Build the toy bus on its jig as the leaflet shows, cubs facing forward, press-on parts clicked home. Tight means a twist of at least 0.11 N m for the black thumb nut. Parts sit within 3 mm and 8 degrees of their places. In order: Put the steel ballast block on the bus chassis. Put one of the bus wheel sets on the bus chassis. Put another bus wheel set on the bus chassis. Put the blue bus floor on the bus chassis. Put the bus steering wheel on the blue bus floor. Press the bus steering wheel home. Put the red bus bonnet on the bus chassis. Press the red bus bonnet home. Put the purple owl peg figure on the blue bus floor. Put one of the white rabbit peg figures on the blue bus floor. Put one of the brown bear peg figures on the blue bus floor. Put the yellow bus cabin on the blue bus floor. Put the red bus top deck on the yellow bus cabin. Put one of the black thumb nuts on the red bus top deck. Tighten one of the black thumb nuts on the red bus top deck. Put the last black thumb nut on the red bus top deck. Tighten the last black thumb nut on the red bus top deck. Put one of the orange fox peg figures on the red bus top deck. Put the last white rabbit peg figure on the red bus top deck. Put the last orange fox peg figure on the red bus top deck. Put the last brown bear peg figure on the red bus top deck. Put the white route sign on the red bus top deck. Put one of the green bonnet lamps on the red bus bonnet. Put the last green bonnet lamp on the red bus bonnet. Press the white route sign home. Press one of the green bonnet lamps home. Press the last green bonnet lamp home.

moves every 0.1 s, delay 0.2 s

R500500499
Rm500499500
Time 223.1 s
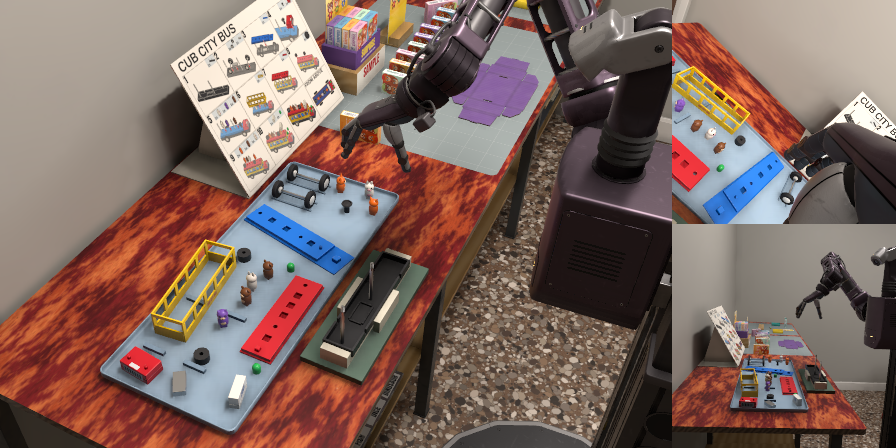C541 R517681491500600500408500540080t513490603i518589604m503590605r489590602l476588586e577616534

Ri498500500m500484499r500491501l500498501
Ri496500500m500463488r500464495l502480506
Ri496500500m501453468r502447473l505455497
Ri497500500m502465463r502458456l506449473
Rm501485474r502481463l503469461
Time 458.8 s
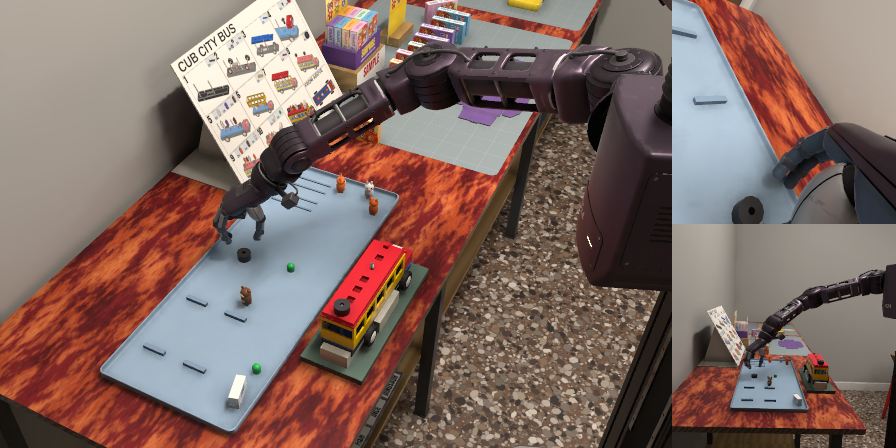C541 R460737506500600500400500495037t512514604i520564605m506564605r492534555l482533550e542664519

R501510499
hold
hold
hold
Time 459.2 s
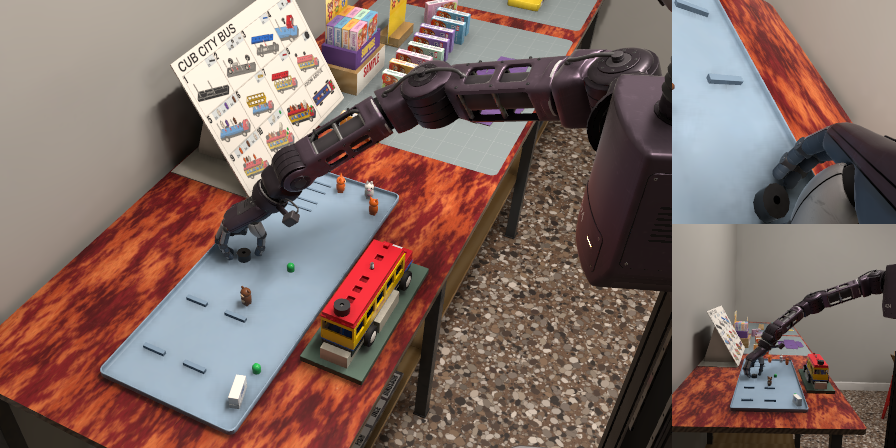C541 R460744506500600500400500494037t512514604i520564605m506564605r492534555l482533550e541668516

hold
hold
R500498499
hold
R501498499
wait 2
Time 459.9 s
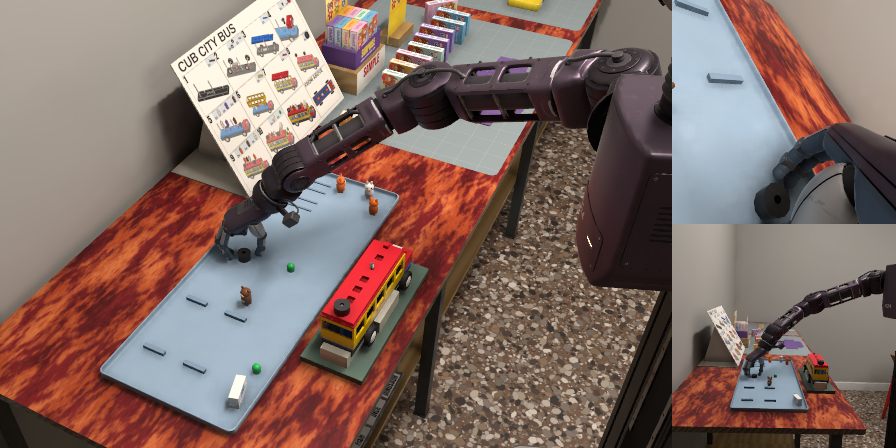C541 R460744506500600501400500495037t512514604i520564605m506564605r492534555l482533550e541668516

hold
Rt500505500i500495500m499495500
hold
Rt500505500i500495500m500495500
Rt500504500i500495500m500495500
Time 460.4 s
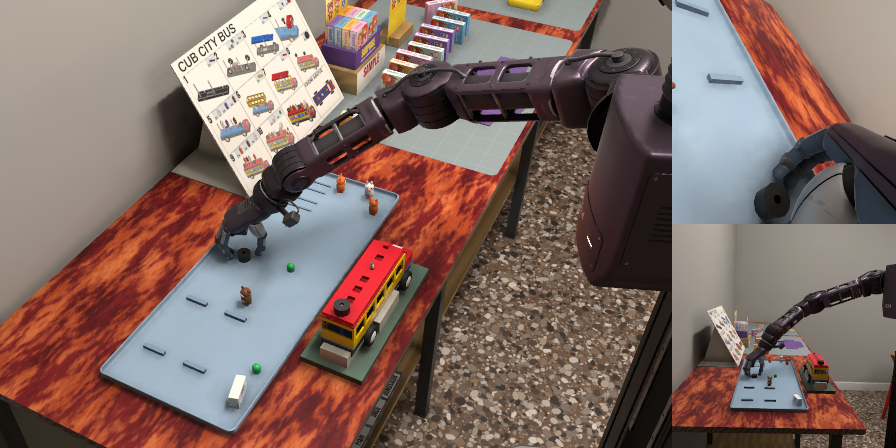C541 R460744506500600501400500495032t512517604i520562606m505562605r492534555l482533550e541668516

Rt500504500i500495500m500495500
Rt500504500i500494500m500495500
Rt500499500i500494500m500495500
Rt500503499i500498499m500499499
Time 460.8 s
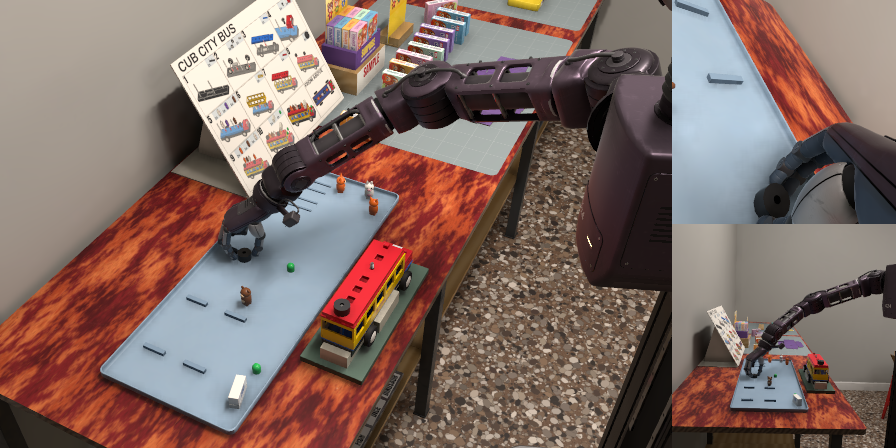C541 R460744506500600501400500495023t512521605i520557606m505556605r492534555l482533550e541668516

Rt501509498i500498499m500498499r500500499
Rt502515496i499497498m500497498r500500497l500500498
R502494498500499500500i499495498m500496498l501500498
R505485497500496500500t501512497i499493498m500494498l501500498
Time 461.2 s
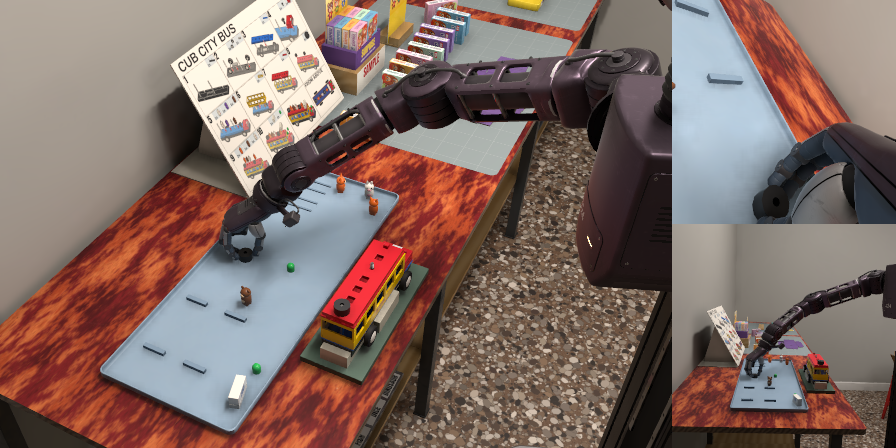C541 R460744506500600501400500495020t513522604i520555606m505554605r492534555l482533550e541668516

R512477493500487500500i499492498r500500498l501500498
R523475487500474500500r500500498e515482526
R530476482500465500500r500500498l500500498e518484526
R534479480500461500500
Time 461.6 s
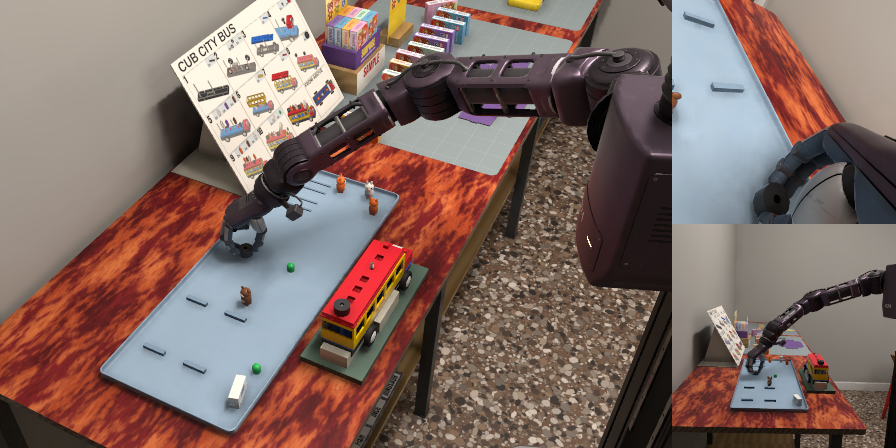C541 R463738504500600501401500483019t513523604i520555605m506554605r492534552l483533547e544663523

R534482479500460500500r500500498l500500498
R533483479499460500500
R533483479499460500500
R533484480499461499500r500501498l500501499
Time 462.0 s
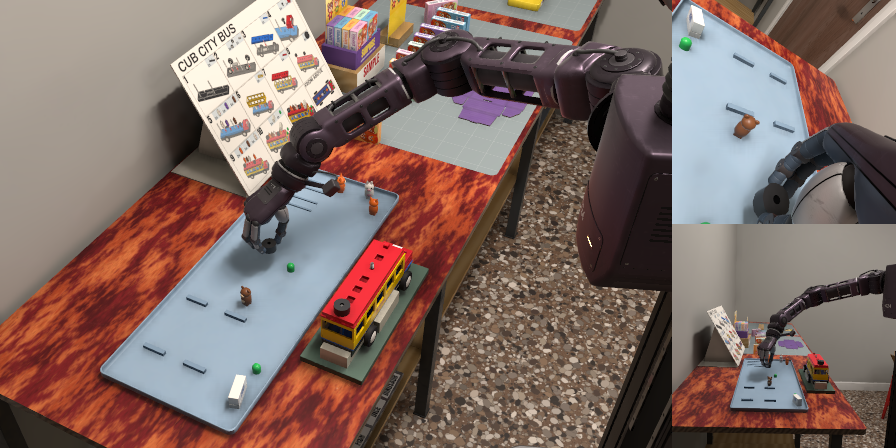C541 R475731497499600501423500437019t513522604i520555605m506554605r492534550l482533545e551661530

R534484479500460499500
R534484479500460499500e499496501
R534484479500460499500e497493500
R533483480500460499500e495493498
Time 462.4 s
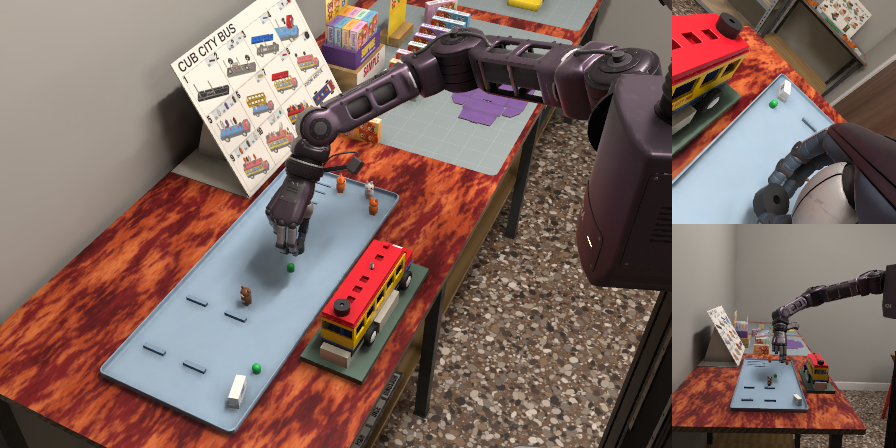C541 R488724489499600500465500406019t513522604i520555605m506554605r492534548l482534543e553660532

R533484480500460499500e495495497
R533484479500461499500e491493495
R534484479500460499500e488487494
R533485479500461499500e485478493
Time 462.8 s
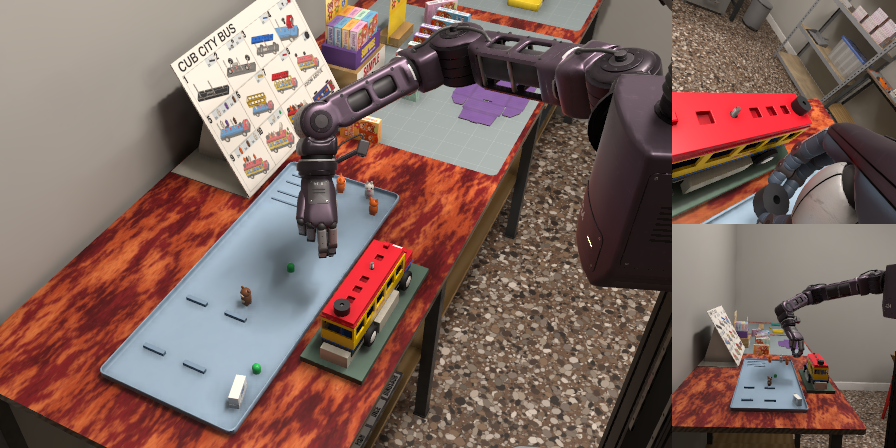C541 R499719483499600500511501401019t513522604i520555605m506554605r492534548l482534543e552658531

R531488481500463499500e482476490
R525492485500470499500e484478490
R518495489500479499500e489485492
R509498494500490500500e496492497
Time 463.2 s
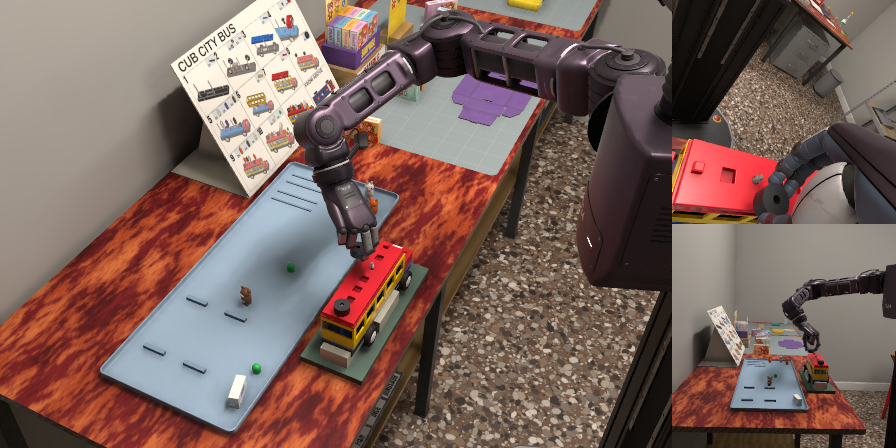C541 R513713475499600500564501423019t513522604i520555605m506554605r492534548l482534543e545649528

R503499498500497500500
hold
hold
hold
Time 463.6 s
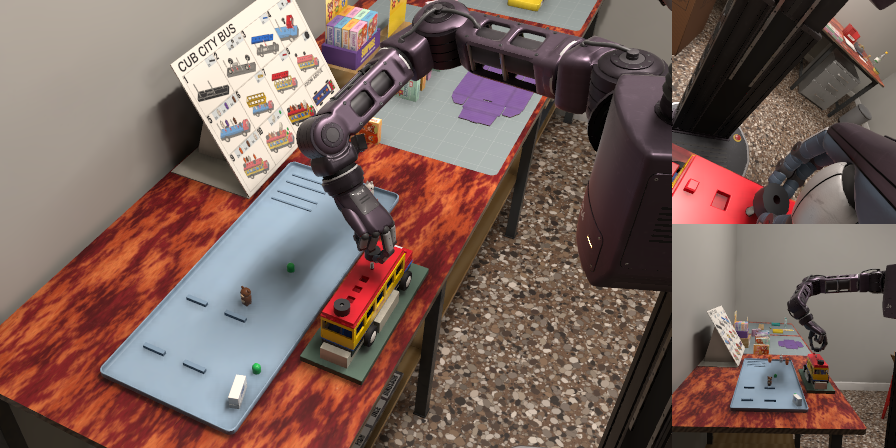C541 R516712473499600500574500432019t513522604i520555605m506554605r492534548l482534543e544647527

hold
R501500498
hold
hold
R501500499
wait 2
R500502499
R500505499e499499499
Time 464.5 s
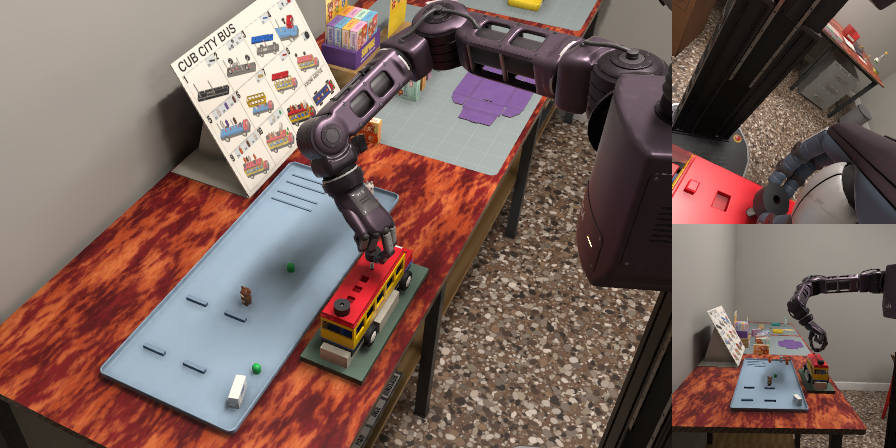C541 R516712473500600500573500432019t513522604i520555605m506554605r492534548l482534543e544647527

R501507499e496497497
R501506500e496496497
R501506500e499498499
R500505499e498498498
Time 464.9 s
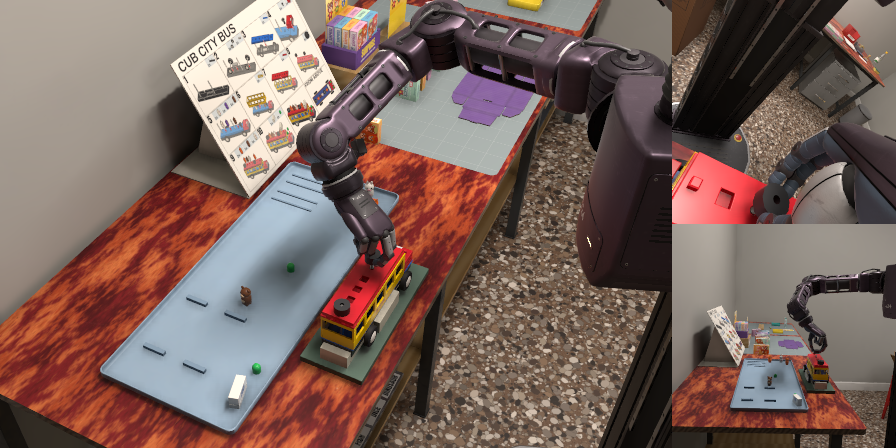C541 R516715473500600500573500432019t513522604i520555605m506554605r492534548l482534543e543646526

R501507499e498498498
R501507499e498498498
R501505499
hold
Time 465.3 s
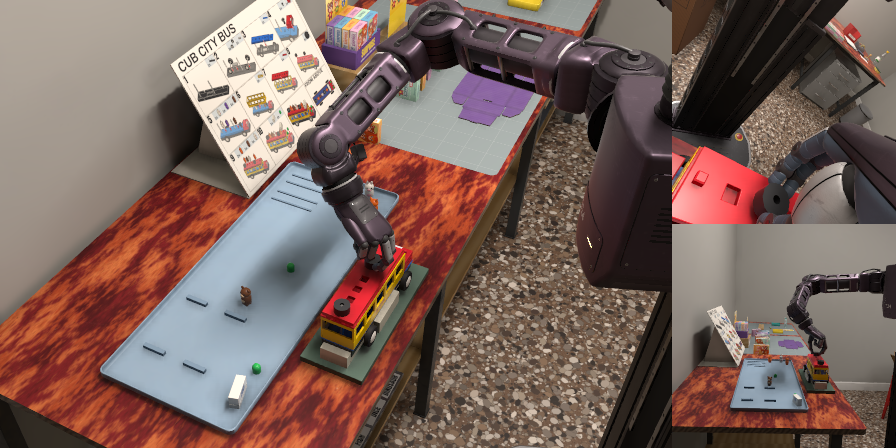C541 R516717473500600500573500432019t513522604i520555605m506554605r492534548l482534543e542646525

hold
hold
R500501499500515500500
R500501499500530500500
R501501500500540500500e523497522
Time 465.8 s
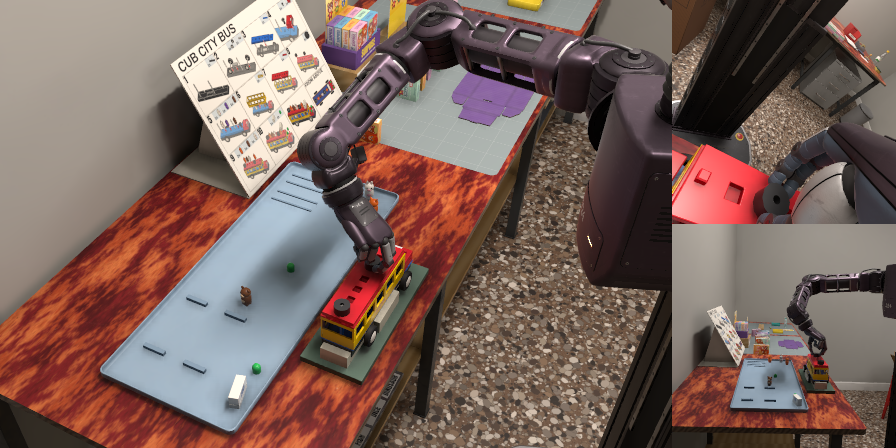C541 R516718473500600500570500428019t513522604i520554605m506554605r492534548l482534543e543646526

R501501500500541500500
R501501499500541500500
R500501499500541500500e523492518
R501501500500542500500
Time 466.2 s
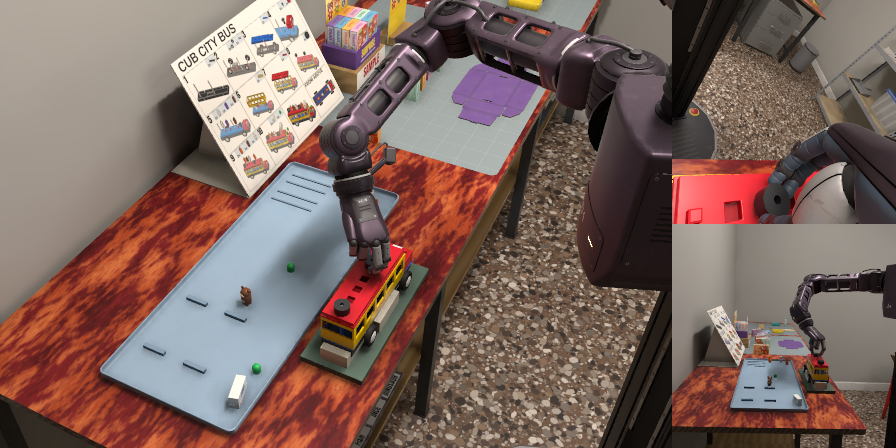C541 R516718473500600500523501403019t512522604i520554605m506554605r492534548l482534543e551644534

R501501500500540500500e518492512
R501501499499534500500e517500510
R501501499499527500500
R501501499500522500500
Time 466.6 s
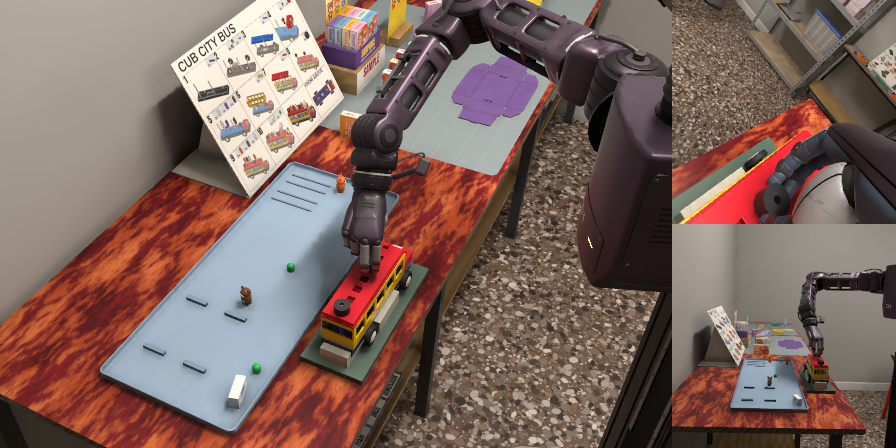C541 R516718473500600501476501403019t512522604i520554605m506554605r492534548l482534543e557641538

R501501499500520500500
R501501499500519500500t504512497i499494499r500501499l500501499
R501501499500518500500
R501501499500519500500
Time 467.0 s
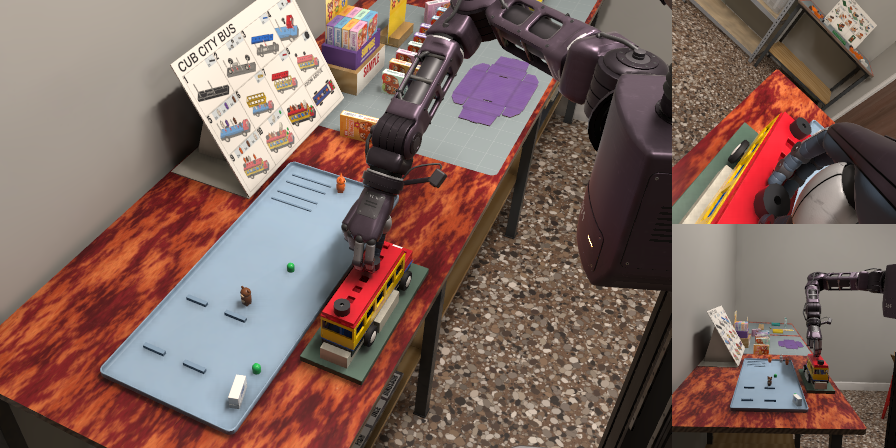C541 R516718473500600500446500416019t512522604i520554605m506554605r492535547l482534543e562642540

R501501498500523500500
R502501499500530500500
R502501499500536500500
R501501499500540500500
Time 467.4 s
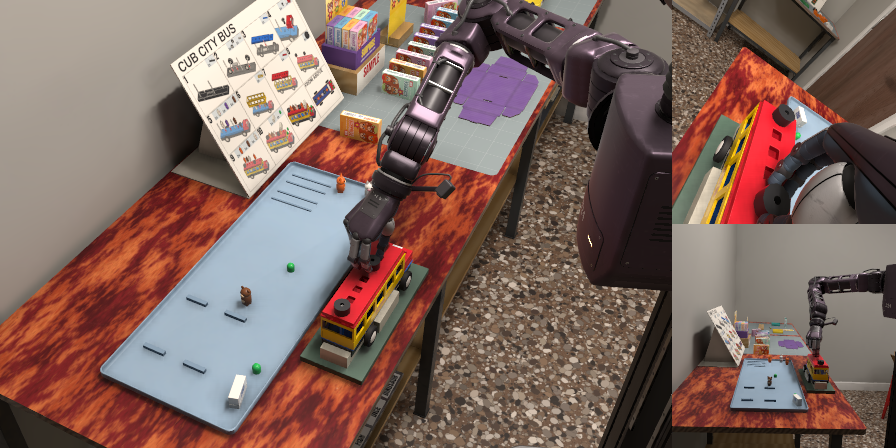C541 R516718473500600500423500436019t513522604i520554606m506554605r492535547l482535542e565649542

R501501498500541500500e489519491
R501501498500542500500
R501501498500539500500e478515484
R501501498500526500500
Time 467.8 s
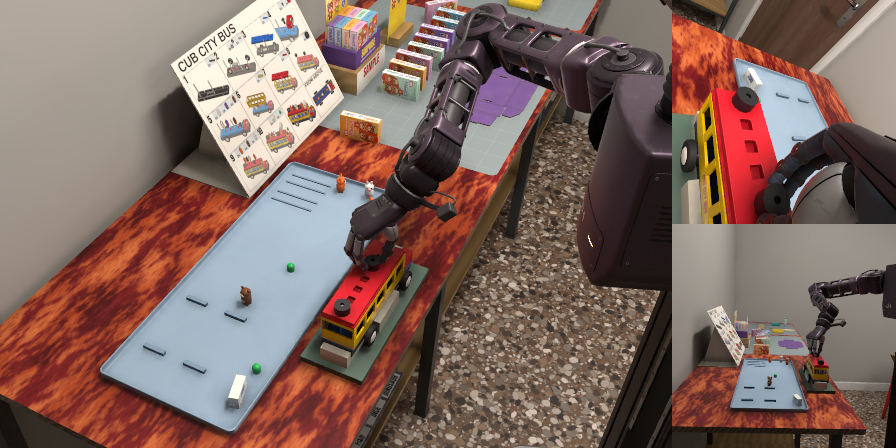C541 R516718473500600500401500485019t513522604i520554606m506554605r492535547l482535542e562656539

hold
hold
hold
Rt501506499i500497499m500497499
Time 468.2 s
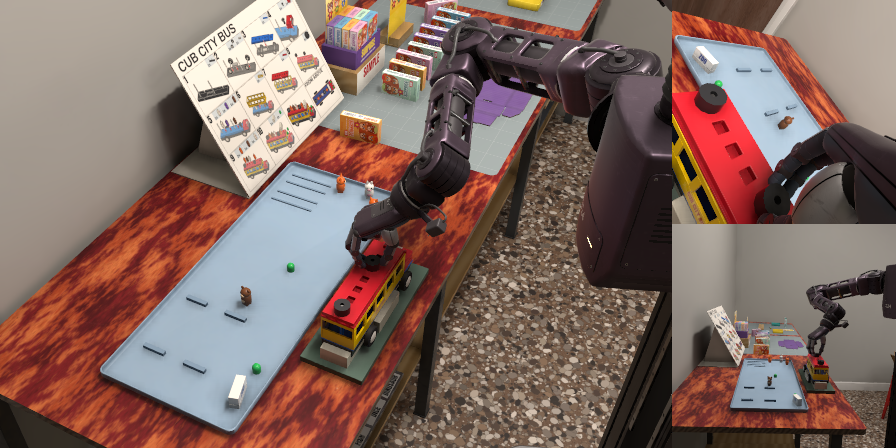C541 R516718473500600500400500507019t513522604i520554606m506554605r492535547l482535542e558659536

Rt500499500i500499500m500499500
Rt500498500i500502500m500502500
Rt500496500i500504500m500504500
Rt501495500i500507500m500507500r500500501l500500501
Rt500497500m500507500r500499503l500499502
Rt500499500i500503500m500503500r500499506l500498505
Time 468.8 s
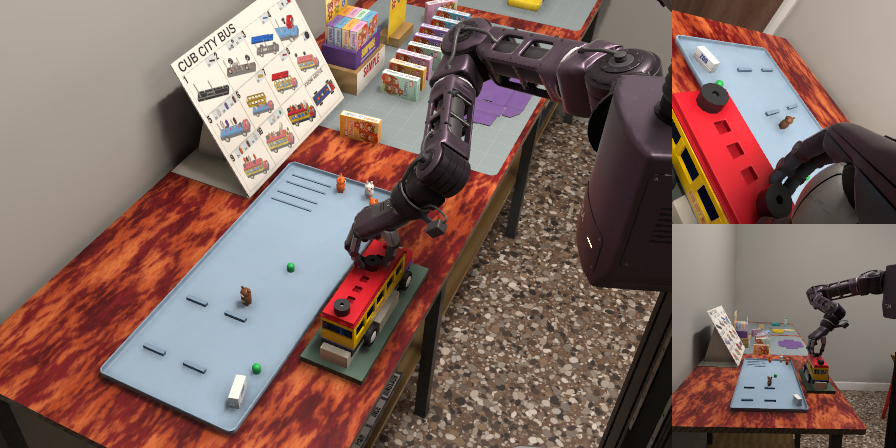C541 R516718473500600500400500507028t512518604i520559606m506559605r492535547l482535543e558659535

Rl500499503
R500499499500489500500l500500502
R500499498500469500500r500500502l501500501
R500498499500452500500
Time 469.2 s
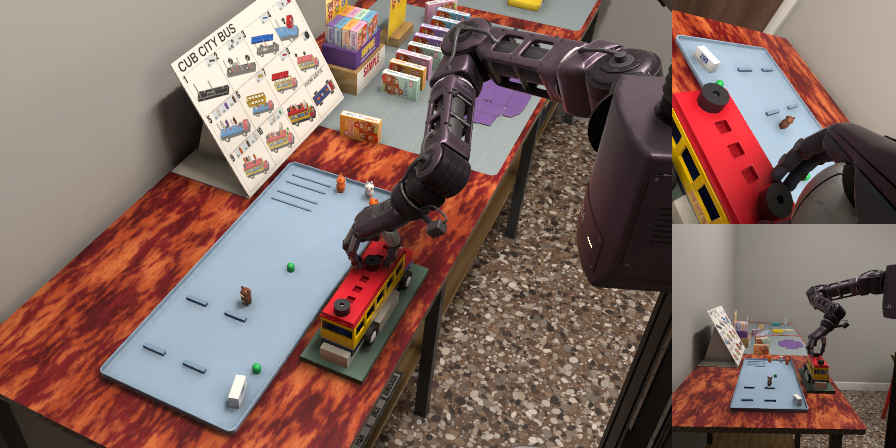C541 R516718473500600500400500503032t512517604i520562606m506562605r492534553l482533547e559658536

R501499499500445500500r500500502l500500501e515471513
R501499499500448500500l500500501
R500499499499457500500l500500501
R499499499499467500500l500500501
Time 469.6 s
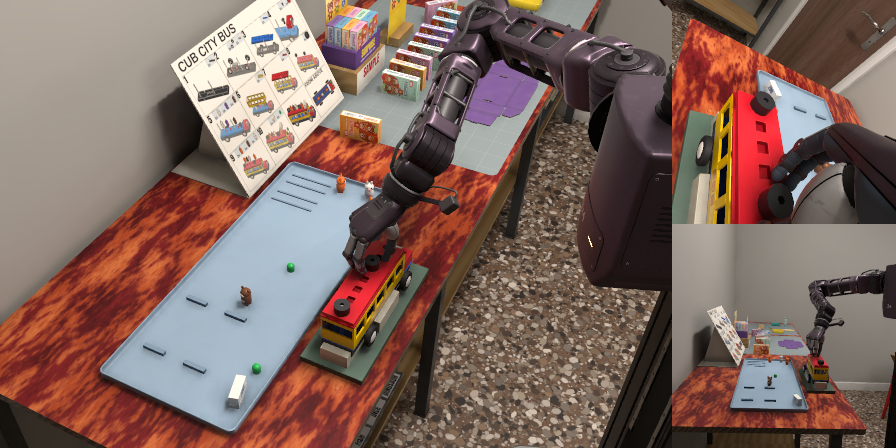C541 R517718473501600501420501440032t512517604i520562606m506562605r492534555l482533548e564648541

R499499499499473501500l500500501e489480496
R500499499500475501500l500500501e493491497
R500499499500476500500e496501498
R501499499501475500500l500500501
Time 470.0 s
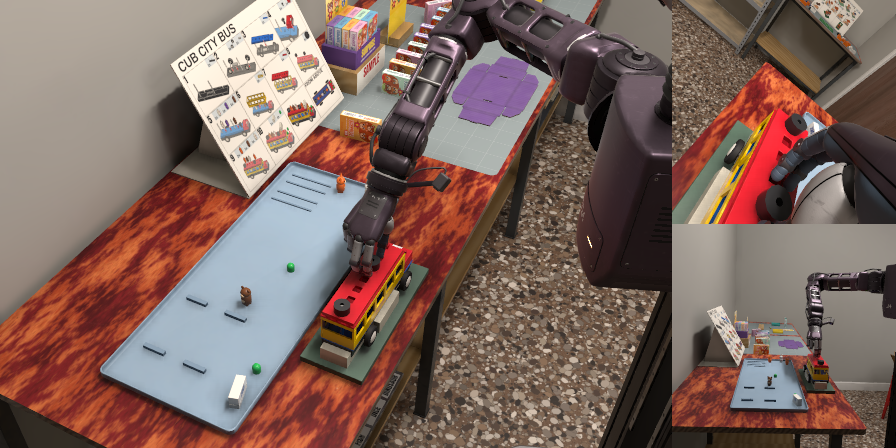C541 R516718473500600500450500413032t512517604i520562606m506562605r492534555l482533549e561641540

R501500499500471500500
R501500498500463500500
R501500498500453499500
R501500498500446500500
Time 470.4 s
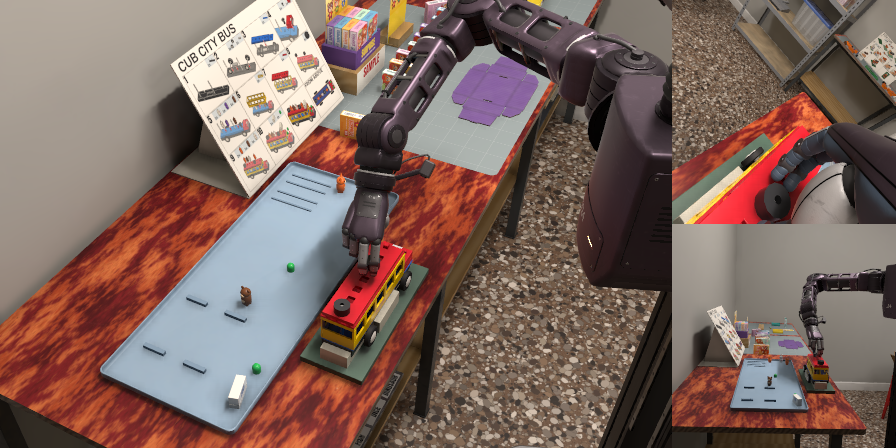C541 R516718473500600500480500402032t512517604i520562606m506562605r492534555l482533550e559643539

R501499499499444500500e468506475
R501500499500444500500e466500471
R501499499500443500500e462490465
R501500499501443500500e461479459
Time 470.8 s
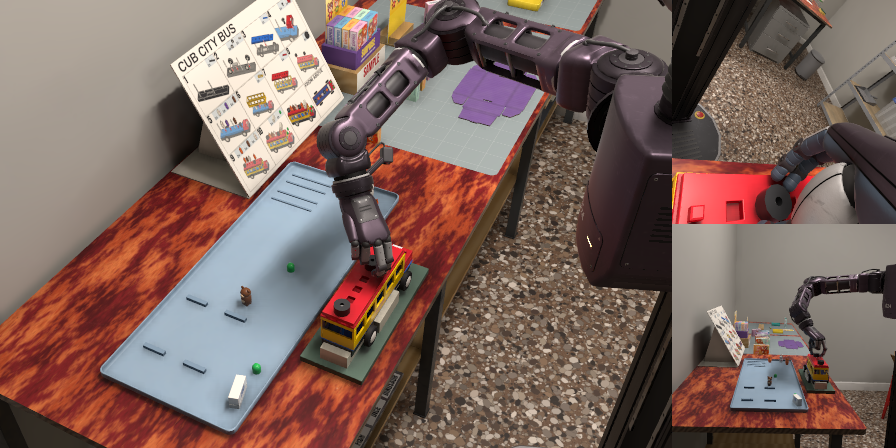C541 R516718473500600500557500418032t512517604i520562606m506562605r492534555l482533550e546647529

R500499499501444501500e463472456
R500499500501444501500
R501500500500443500500
R501500501500444500500e478474456
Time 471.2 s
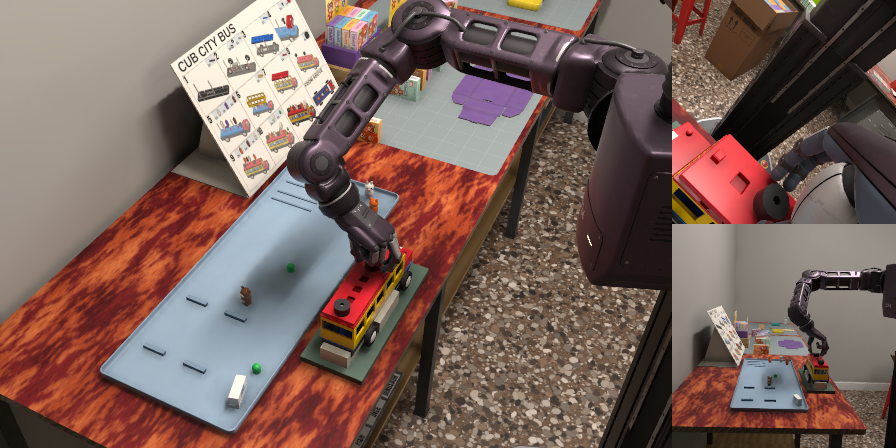C541 R516718473500600500598500480032t512517604i520562606m506562605r492534555l482533550e533640513

R500499500501444500500e482471457
R500499499501455500500
R501499499500475500500
hold
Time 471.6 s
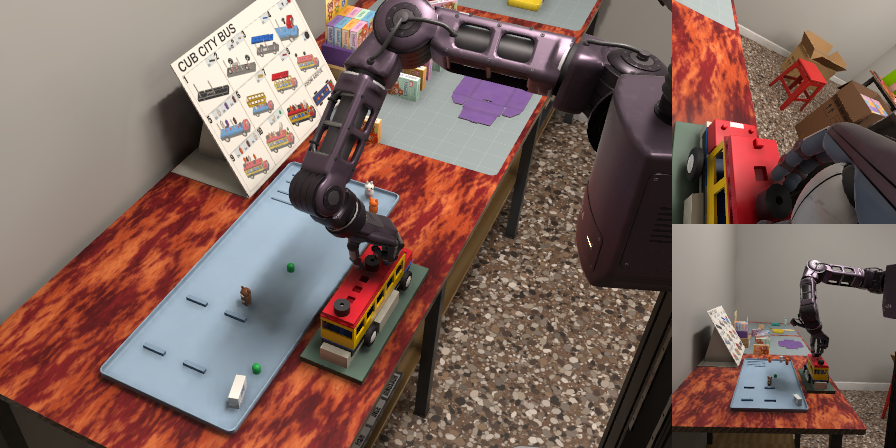C541 R516718473500600500586500551032t512517604i520562606m506562605r492534555l482533550e526631498

hold
hold
Rt500505500i500493499m500495500
hold
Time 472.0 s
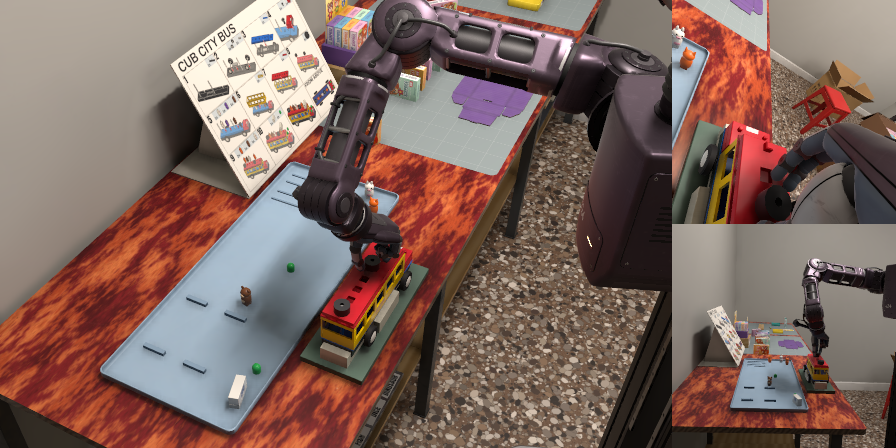C541 R516718473500600500583500556032t512517604i520562606m506562605r492534555l482533550e526631498

Ri500494500m500495500
Rt500504500i500496500m500495500
Rt500499500i500495500m500495500
Rt501500500i500499500m500499500
Rt501505499i499498499m500498499
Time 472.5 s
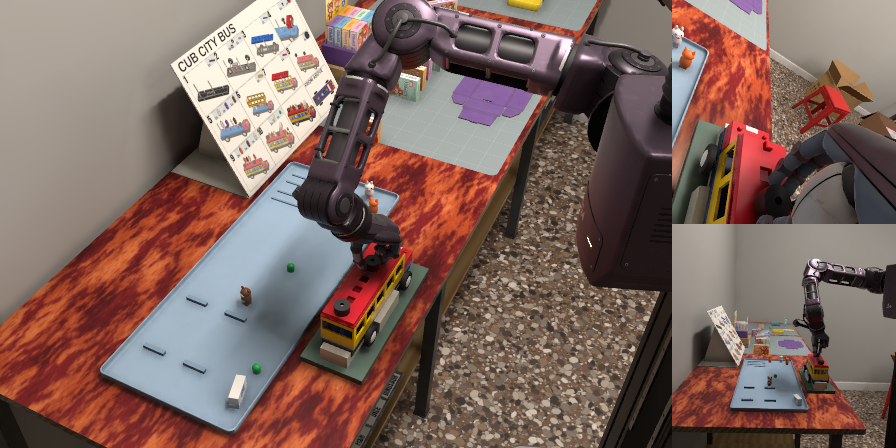C541 R516718473500600500583500556021t512520605i521554606m506555606r492534555l482533550e526631498

Rt501511498i499496499m500497498r500500498l501500498
R500500498501503500500t501513497i499494499m499495498
R501500499501516500500i499494498r500500498e501501503
R501500499500531501500t501512497i499493498m500493498r500500498l500500498
R501500499500541501500r500500498e507503518
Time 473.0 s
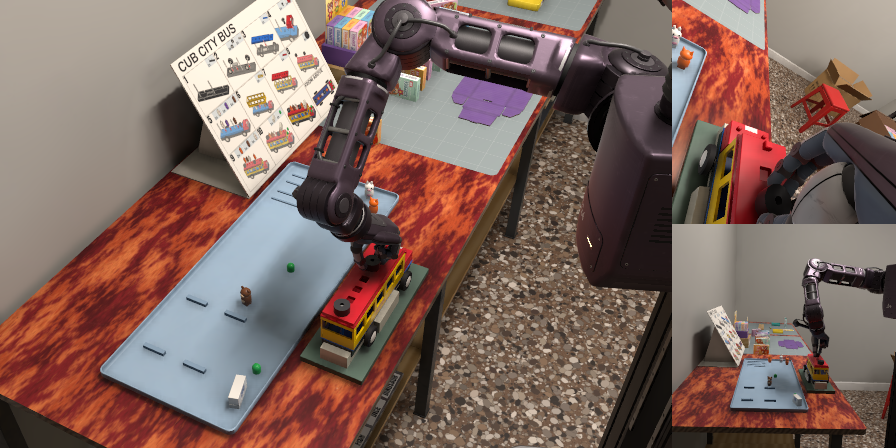C541 R516718473500600500584500554019t512523604i520554606m505555605r492534553l482533548e526631498

R501500499500543500500r500500498l500500498
R501500499500543500500
R501500499500543500500r499500498l501501498
R501500499500543500500
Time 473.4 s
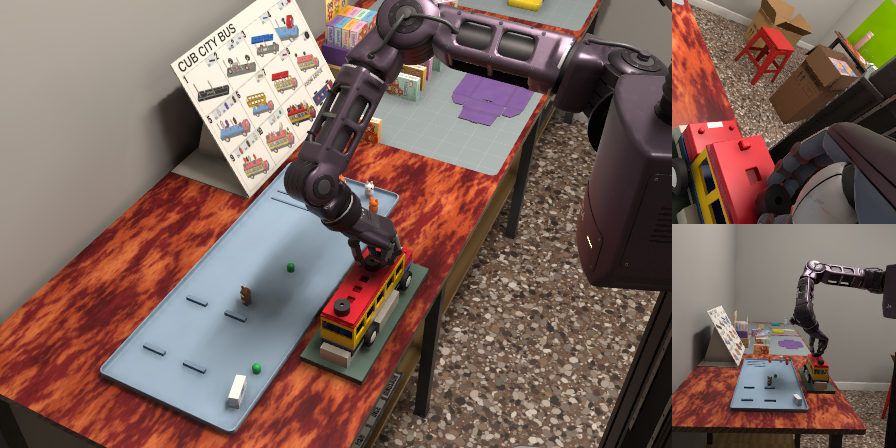C541 R516718473500600501600500495019t512522604i521554605m506554605r492534551l482533546e529633506

R501501499500543500500r500500498l500500498e522513535
R501501498500543501500e527519539
R501500499500543501500
R501500499500543501500r500501499l500501499
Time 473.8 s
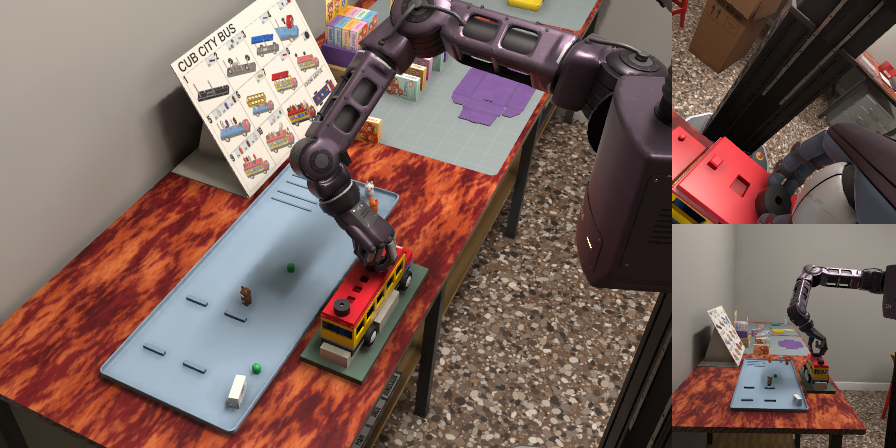C541 R516718473500600501580501440019t512522604i521553605m506554605r492534549l482534544e537638520

R501500499499543500500
R501500499499543500500
R500501499500543500500
R500501499500543500500t503513497r499501499l500501500
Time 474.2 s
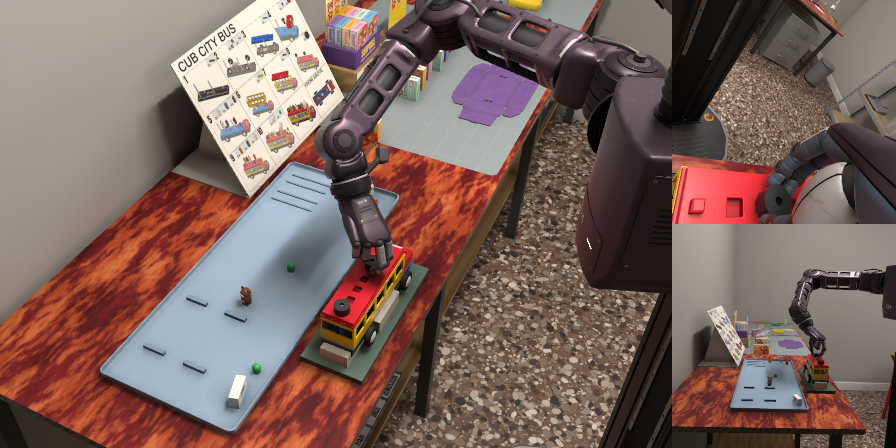C541 R516718473500600500533500406019t512522604i521553605m506554605r492535548l482534543e547639530

R501500499500541501500
R501500499500534501500e522508516
R501500499500525500500
R500501500500519500500
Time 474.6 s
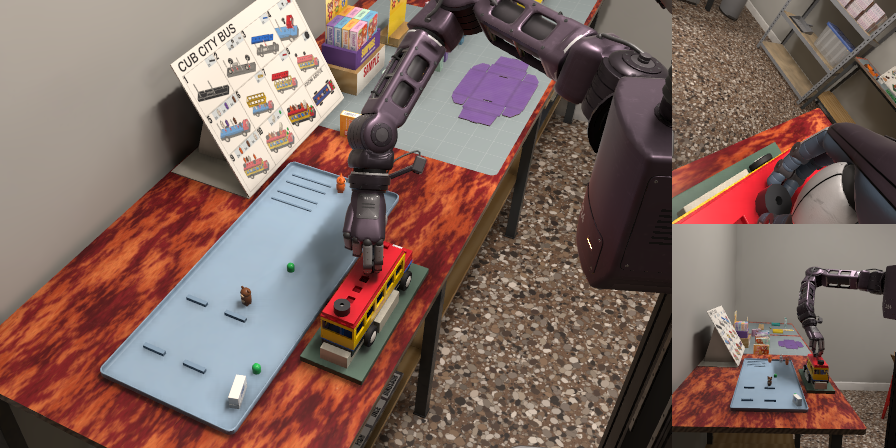C541 R516718473499600500481500402019t512522605i521553605m506554605r491536547l482535543e555636536

R501500498500514500500
R501500498500512500500
R500500499500512500500
R500501499501513500500
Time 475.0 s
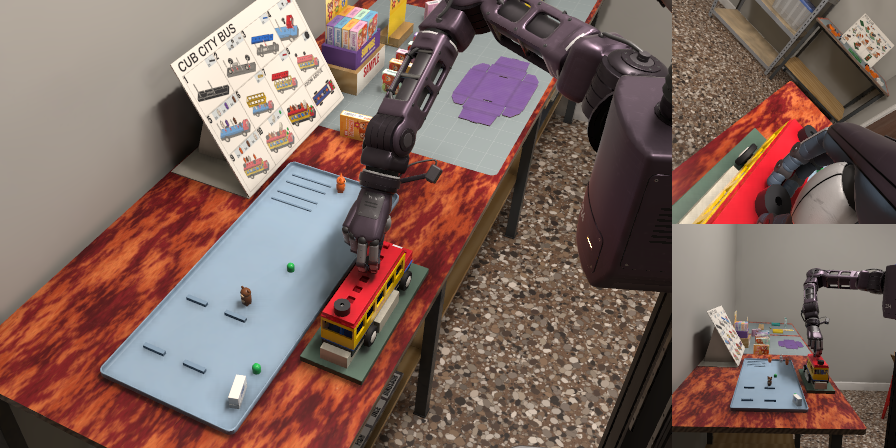C541 R516718473500600500461500408019t513522605i521553605m506554606r491536547l482535543e557637538

R501501499501515500500
R501501499500520500500
R501501499500525500500e522535510
R501501499500533500500
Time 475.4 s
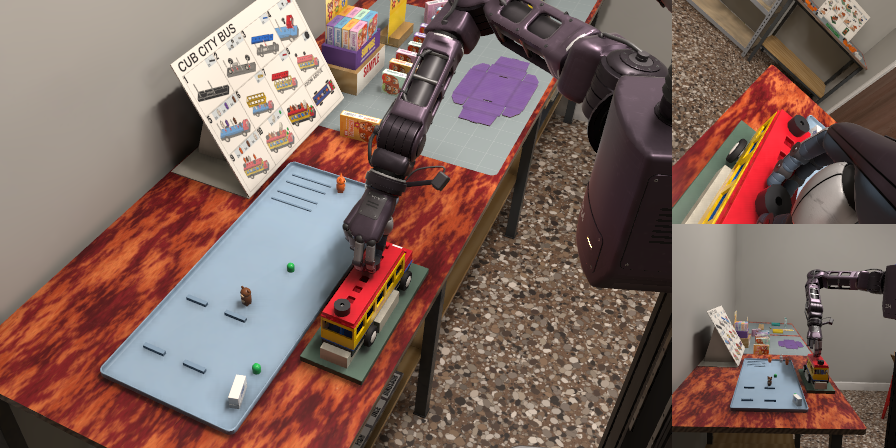C541 R516718473499600501445500417019t512522605i521553605m506554605r491536547l482535543e559639539

R500500499500539500500
R500500499500543500500
R500500499500544500500
R500500499500544500500e482518486
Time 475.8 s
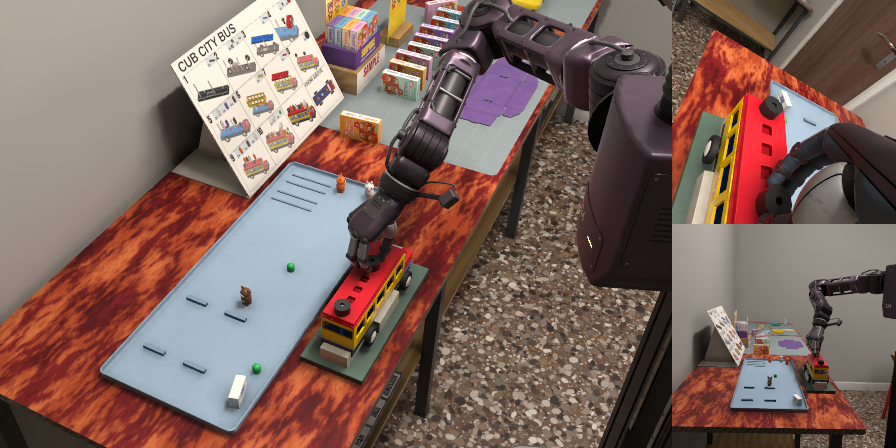C541 R516718473500600500410500456019t512522605i521553605m506554606r491536547l482535543e565653541

R500500499500541501500
R500500499501528501500
hold
hold
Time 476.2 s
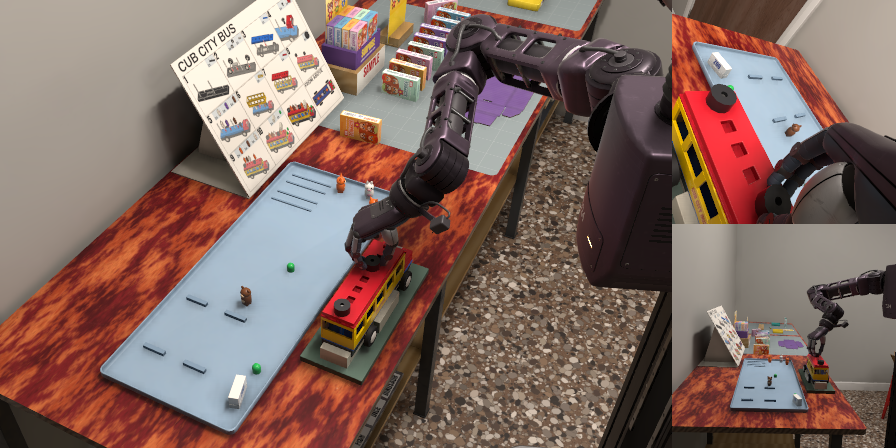C541 R516718473499600500400499506019t512522605i521553605m506554606r491536547l482535543e559660536

hold
hold
Rt502510498i499495499m499495498
Rt501503499i500498499m500498499
Rt500499500i500501500m500501500
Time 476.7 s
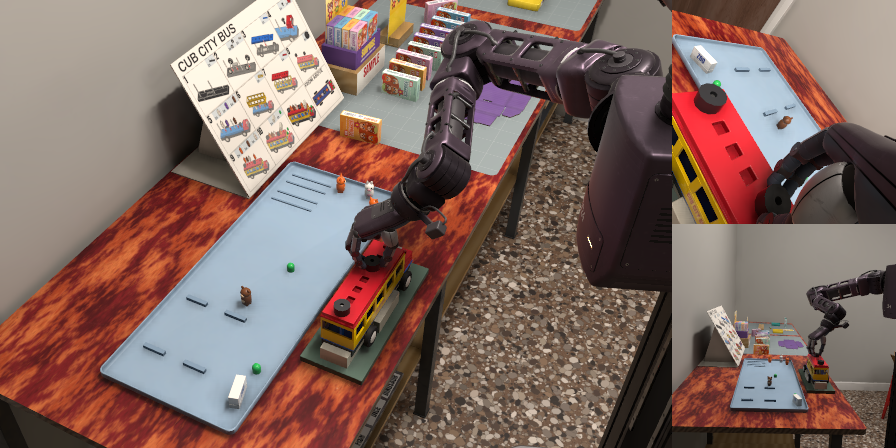C541 R516718473499600501400499508019t513522605i521553605m506554606r491536547l482535543e558660535

Rt500497500i500503500m501503500
Rt500495500i500505500m500505500
Rt500494500i499508500m500507500r500500503l501498502
Rt500497500i499505500m500505500r500499503l500499502
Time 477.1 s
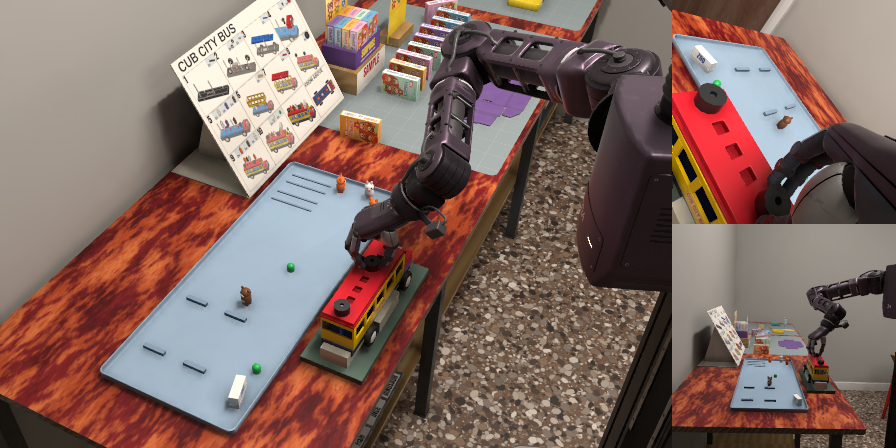C541 R516718473499600501400499508023t513520605i521556606m506556606r491536547l482535543e558660535

Rt500500499m500502500r500498506l500498504
R501500499500497500500t500501500r500499504
R501499499500479499500t500501500r500500503l500500502
R501499499500459499500r500500502l501500501e520477517
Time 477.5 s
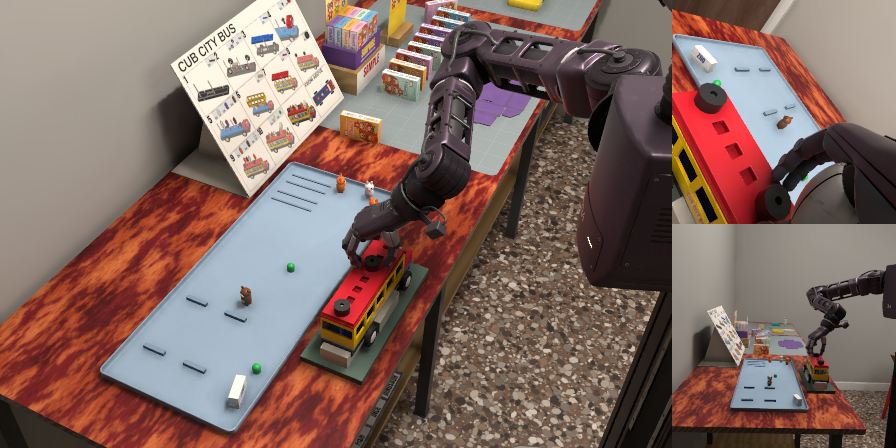C541 R516718473499600501400499508032t513517604i520562606m506562606r491534552l481533546e558660535

R501499499500447500500l501500501
R501499499500445500500r500500502l501500501
R500499499499452500500l500500501
R499498499499462500500l500500501
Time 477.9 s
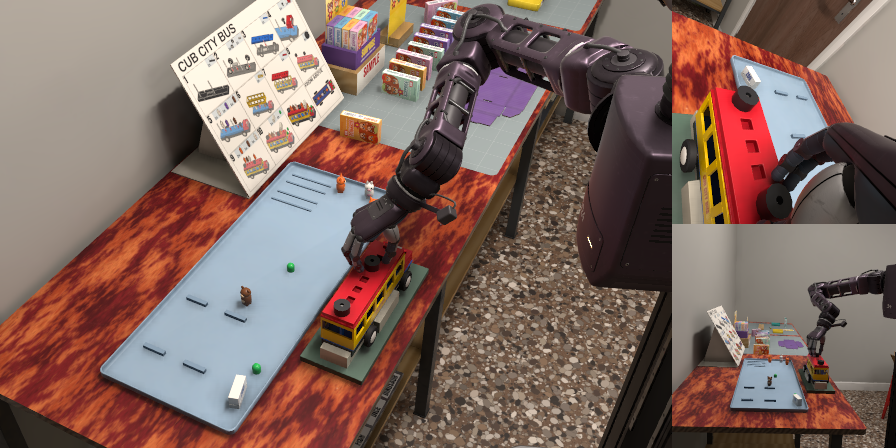C541 R516718473500600501410501456032t513517604i520562606m506562606r491534554l482533548e565651541

R499499499499470500500l500500501
R500499499500474500500
R500499499500476500500e489487495
R501499499500476500500
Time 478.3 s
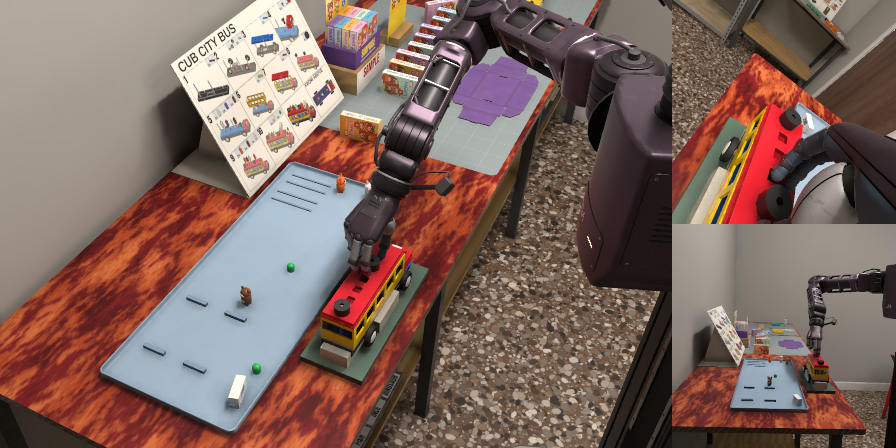C541 R516718473500600500443500418032t513517604i520562606m506562606r491534556l482533549e562643540

R501500499500473500500
R501500499500468500500
R501500499500458500500
R501500498500449500500
